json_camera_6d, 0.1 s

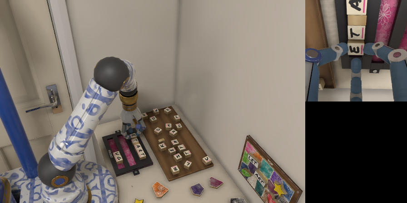R -90 139 1271, 2 79 62, -99 -6 11, 23, tips 0 -22 147, 18 11 146, -14 8 144. Camera 934, -1 -79 -62
{"arm": {"position": [-0.090, 0.139, 1.271], "rotation": [-0.121, 0.615, -0.779, -0.993, -0.059, 0.107], "gripper": 0.023, "thumb": [0.000, -0.022, 0.147], "index": [0.018, 0.011, 0.146], "middle": [-0.014, 0.008, 0.144]}}

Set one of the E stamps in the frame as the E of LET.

{"arm": {"position": [-0.089, 0.145, 1.274], "rotation": [-0.120, 0.615, -0.779, -0.993, -0.059, 0.106], "gripper": 0.008, "thumb": [0.000, -0.018, 0.144], "index": [0.014, 0.005, 0.144], "middle": [-0.013, 0.007, 0.144]}}
